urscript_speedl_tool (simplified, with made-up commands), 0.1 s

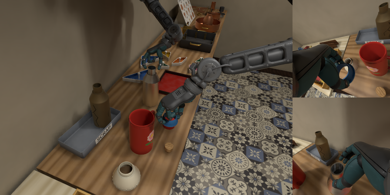R 46 558 956, -9 79 -61, -99 1 15, 60, tips 15 9 125, 23 85 126, 6 82 125, -10 40 66. L 99 517 526, 0 100 0, 95 0 31, 44, tips 15 -15 124, 24 -75 125, 6 -74 125, -10 -43 56. Base. Camera 802, 2 63 78, 100 -3 0

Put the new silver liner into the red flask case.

right: speedl(in_tool([-0.001, -0.002, 0.037, 0.00, 0.00, 0.00]), a=5)
right: rq_move(115)
right: set_thumb([0.000, 0.012, 0.000])
right: set_index([-0.001, -0.017, 0.000])
right: set_middle([0.000, -0.016, 0.000])
right: set_ring([0.000, 0.000, 0.000])
left: speedl(in_tool([0.000, 0.000, 0.000, 0.00, 0.00, 0.00]), a=5)
left: rq_move(178)
left: set_thumb([0.000, 0.000, 0.000])
left: set_index([0.000, 0.000, 0.000])
left: set_middle([0.000, 0.000, 0.000])
left: set_ring([0.000, 0.000, 0.000])
set_base([0.000, 0.000, 0.00])
